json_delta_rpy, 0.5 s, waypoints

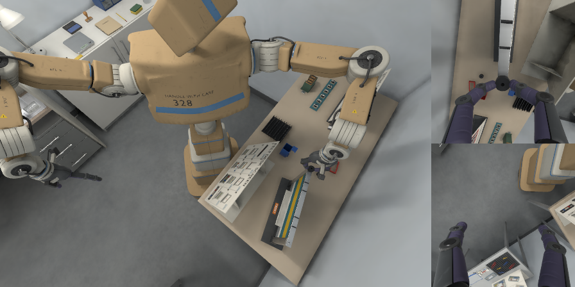R 317 -488 447, 0 0 -100, 0 100 0, 126, tips 0 -74 146, 0 74 147. L 383 413 319, 0 0 -100, -47 -88 0, 21, tips 0 18 145, 0 -19 146. Base. Camera 575 18 1149, -41 2 -91, 16 99 -5

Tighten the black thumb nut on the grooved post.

{"right": {"position": {"x": 0.0, "y": 0.1, "z": 0.0}}, "left": {"position": {"x": -0.1, "y": 0.0, "z": -0.2}, "rotation": {"roll": -0.1, "pitch": 0.0, "yaw": 0.0}, "grip": 0.31, "thumb": {"thumb_x": 0.0, "thumb_y": 8.8, "thumb_z": 0.3}, "index": {"index_x": 0.0, "index_y": -8.3, "index_z": 0.3}}}
